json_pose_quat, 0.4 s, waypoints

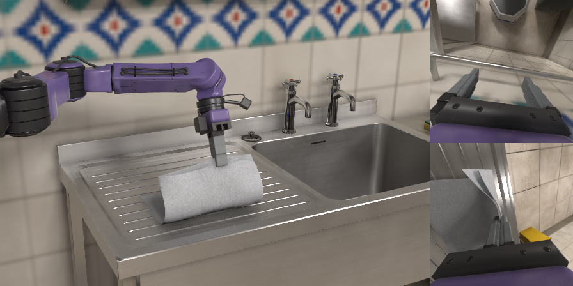R 145 -701 141, -40 2 -91, -91 4 41, 3. L 553 -6 350, 0 0 -100, 0 100 0, 94. Camera -1068 -110 683, 85 -40 -34, -43 -90 0
{"right": {"position": [0.145, -0.701, 0.141], "rotation": [0.144, 0.677, -0.706, -0.149], "gripper": 0.003}, "left": {"position": [0.553, -0.006, 0.350], "rotation": [0.000, 0.000, -1.000, 0.000], "gripper": 0.094}}

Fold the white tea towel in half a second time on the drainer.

{"right": {"position": [0.210, -0.703, 0.129], "rotation": [0.043, 0.690, -0.721, -0.046], "gripper": 0.000}, "left": {"position": [0.552, -0.006, 0.351]}}
